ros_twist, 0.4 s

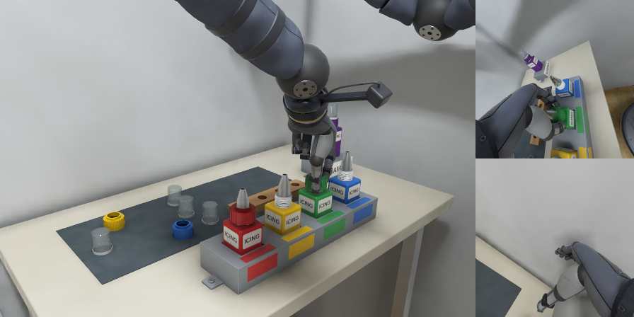R 680 -190 314, 0 0 -100, 100 0 0, 96, tips 15 -12 123, 21 106 124, 4 106 125, -13 107 122, -28 104 102. L 386 -48 101, 0 1 -100, -39 92 1, 29, tips 17 -24 124, 23 -68 125, 6 -69 125, -10 -40 60, -21 -39 54. Camera 20 504 374, 67 -66 -34, -70 -72 0

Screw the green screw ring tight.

right_twist: {linear: {x: 0.000, y: 0.000, z: 0.000}, angular: {x: 0.00, y: 0.00, z: 0.00}}
right_gripper: {position: 0.096}
right_thumb: {thumb_x: 0.000, thumb_y: 0.000, thumb_z: 0.000}
right_index: {index_x: 0.000, index_y: 0.000, index_z: 0.000}
right_middle: {middle_x: 0.000, middle_y: 0.000, middle_z: 0.000}
right_ring: {ring_x: 0.000, ring_y: 0.000, ring_z: 0.000}
right_little: {little_x: 0.000, little_y: 0.000, little_z: 0.000}
left_twist: {linear: {x: 0.004, y: -0.001, z: 0.001}, angular: {x: -0.02, y: -0.02, z: -1.53}}
left_gripper: {position: 0.014}
left_thumb: {thumb_x: -0.003, thumb_y: -0.001, thumb_z: -0.001}
left_index: {index_x: 0.000, index_y: 0.000, index_z: 0.000}
left_middle: {middle_x: 0.000, middle_y: 0.000, middle_z: 0.000}
left_ring: {ring_x: 0.000, ring_y: -0.002, ring_z: -0.003}
left_little: {little_x: -0.001, little_y: -0.003, little_z: -0.004}
